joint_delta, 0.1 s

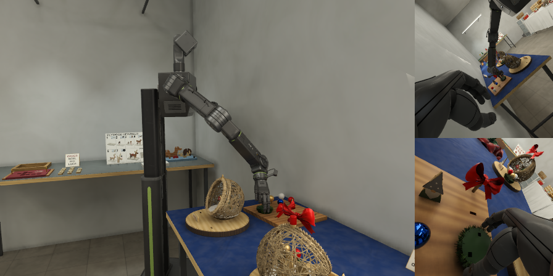R joints 55 33 -108 56 47 -67 138, 493 -370 40, 0 0 -100, 7 -100 0, 72, tips 12 -3 104, 20 81 105, 5 81 105, -9 33 56, -19 34 49. L joints 94 125 -115 126 -39 62 87, 243 332 365, 14 -40 -91, -31 85 -42, 22, tips 12 -22 104, 20 -56 106, 5 -57 105, -8 -34 56, -18 -33 50. Torso joints 913. Base. Camera 372 -1632 473, -10 99 -10, 99 10 -2

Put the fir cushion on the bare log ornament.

R489488502474497513500500t500500500i500500500m500500500r500500500l500500500 L500500500500500500500501t500500500i500499500r500500499l500500500 B500500500
